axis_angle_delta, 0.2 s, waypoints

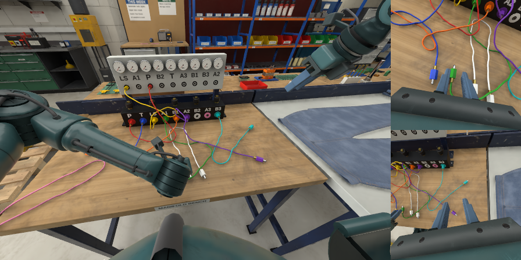R 459 -372 301, 51 13 -85, 25 -97 1, 32. L 400 35 53, 65 11 -75, 18 -98 1, 26. Base. Camera 114 -13 448, 77 -11 -63, -15 -99 0

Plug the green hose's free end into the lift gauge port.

left position: 0.6 0.4 -1.0; rotation: -0.09 -0.70 0.70 0.7
